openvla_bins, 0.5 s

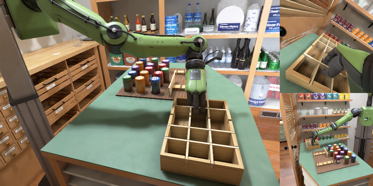R 206 56 598, 14 91 38, -32 40 -86, 17, tips 15 31 124, 24 63 126, 6 63 125, -10 40 66. Base. Camera 1293, -8 -88 -46

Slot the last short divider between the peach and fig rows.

125 95 111 128 128 128 46 128 128 128 128 128 128 128 128 128 128 128 128 128 128 128
